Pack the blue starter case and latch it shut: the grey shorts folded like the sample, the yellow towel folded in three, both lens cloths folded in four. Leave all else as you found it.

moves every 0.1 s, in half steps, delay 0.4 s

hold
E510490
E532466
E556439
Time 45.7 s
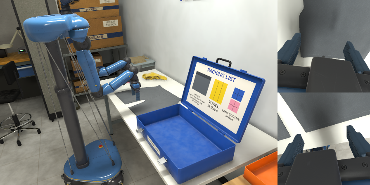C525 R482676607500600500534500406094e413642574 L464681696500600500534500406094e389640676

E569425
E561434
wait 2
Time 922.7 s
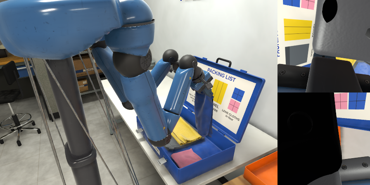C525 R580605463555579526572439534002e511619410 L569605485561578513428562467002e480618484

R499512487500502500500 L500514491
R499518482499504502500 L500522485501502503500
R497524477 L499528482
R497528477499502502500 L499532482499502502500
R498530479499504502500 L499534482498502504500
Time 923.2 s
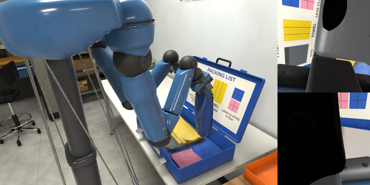C525 R579606462555579526572439534002e511620409 L569606484561578513429562467002e479618484

R497532481 L498534486498502504500
R497532488499502502500 L497534492499502502500
R497532492499502502500 L495536496501502503500
R495534496499502502500 L496536498500502504500
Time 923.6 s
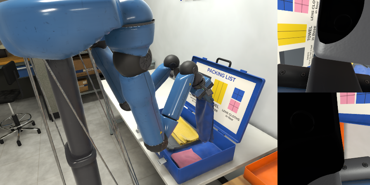C525 R579613457554580524574441532002e506621404 L569612479560579511427560468002e475619483

R495534496499502502500 L496536500
R495534496498500504500 L496536500
R496534498 L496538500500498504500
R496536498501500503500 L497538501
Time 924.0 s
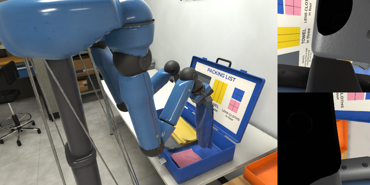C525 R578620455554581522575442532002e502623399 L569620478559580509425558469002e471620483

R496536498501502503500 L497538501498500504500
R497532497499502502500 L496536500
R499528497499500502500 L497532501501500503500
R500520500 L499522502501500503500
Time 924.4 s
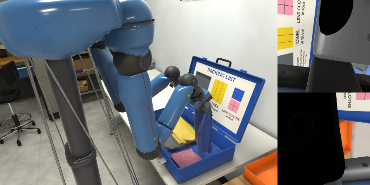C525 R578627455552583522576444533002e500623397 L568626477557582509424557468002e468621484

R498512499499500502500 L499514502
R499506497
hold
hold
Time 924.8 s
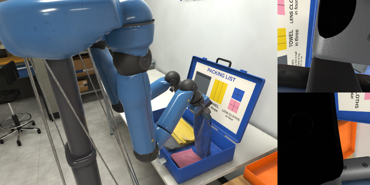C525 R577634455551584521577445533002e497623394 L568634477556583508423555468002e465622485

hold
hold
hold
hold
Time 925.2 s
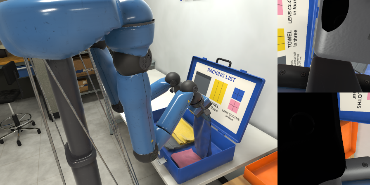C525 R577635455550584521577446533002e497623394 L568634477556583507423555468002e465622485

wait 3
R500502500 L498506504
R500506500 L497510503
R499512497 L497514501
R499516497502500501500 L499520502501498503500
R499516497 L499522502
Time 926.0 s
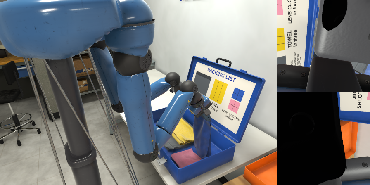C525 R577635455550584521577446533002e497623394 L568634477556583507423555468002e465622485

R503516499 L498520504
R510514502 L506518507
R515512505 L515516511502500501500
R521510507 L521514512
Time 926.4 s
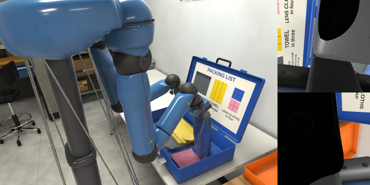C525 R577638455550584521577446533002e496623393 L568638477555583508423554467003e464622485

R524510506 L523514512
R524512506 L521514512
R521512507 L517514510
R517512505 L517516510
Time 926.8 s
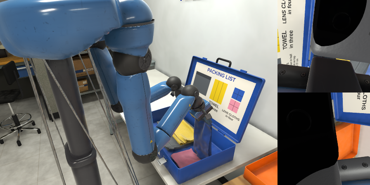C525 R579641456550584521577446533002e496623393 L570641478555583508423554467002e464622485

R515512505 L516518509
R517514505 L516518509
R517514505 L515518511
R517514505503502499500 L517518512
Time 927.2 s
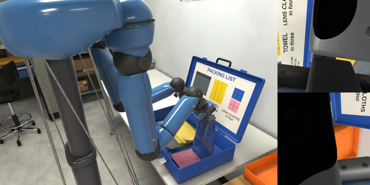C525 R585644458550584521578446533002e499623396 L575644480555583508423554467002e468621485

R517516505 L517518510
R517516505501500498500 L516518509503500499500
R515516505 L514518508
R514516504501500498500 L513520510
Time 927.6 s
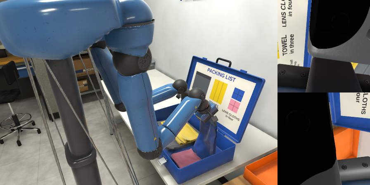C525 R588647459550584521578446532002e501623397 L579648482555583508423554467002e470621485

R514516504 L513520510
R514516504 L512518508
R512514503 L510516507503498499500
R508508501 L506512507
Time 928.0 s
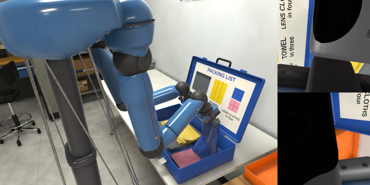C525 R592651461551584521577445532002e503623398 L582651483556583508423555468002e472620485

R504504500501500498500 L502510505
R503502499
hold
hold
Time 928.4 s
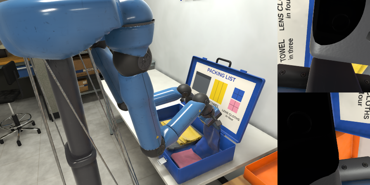C525 R594654462551583522577445532002e504622399 L584654484556582509423556468002e473620486

L501502503
hold
hold
hold
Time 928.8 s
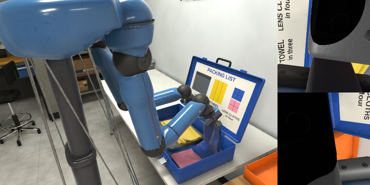C525 R594655462551583522576444533002e504622399 L585655484556582509424556468002e473620486

hold
hold
hold
L498502504
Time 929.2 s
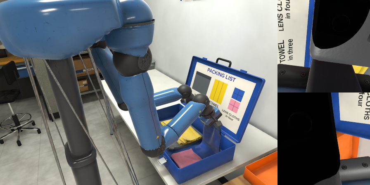C525 R594655462551583522576444533002e504622399 L585655484556582509424556468002e473620486

hold
hold
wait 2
R501500498 L500504504
R504504500 L504506506
